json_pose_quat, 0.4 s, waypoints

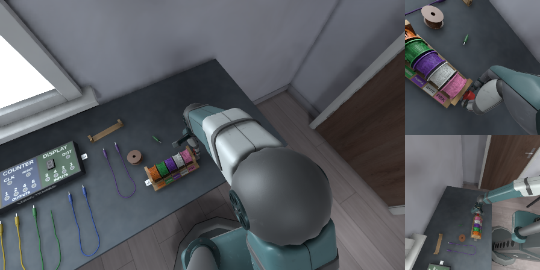R 23 507 54, 11 -46 -88, -16 87 -48, 12, tips 17 27 124, 16 63 125, 7 44 63. Base. Head 72 63. Camera -41 232 735, 14 43 -89, 95 -32 0
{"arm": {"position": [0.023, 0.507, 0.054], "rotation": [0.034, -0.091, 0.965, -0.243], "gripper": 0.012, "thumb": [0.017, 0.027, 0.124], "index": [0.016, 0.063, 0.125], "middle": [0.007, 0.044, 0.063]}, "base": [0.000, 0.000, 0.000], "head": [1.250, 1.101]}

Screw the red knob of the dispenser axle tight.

{"arm": {"position": [0.024, 0.508, 0.053], "rotation": [0.020, -0.086, 0.837, -0.540], "gripper": 0.000, "thumb": [0.017, 0.050, 0.116], "index": [0.019, 0.043, 0.117], "middle": [0.007, 0.045, 0.063]}, "head": [1.249, 1.101]}
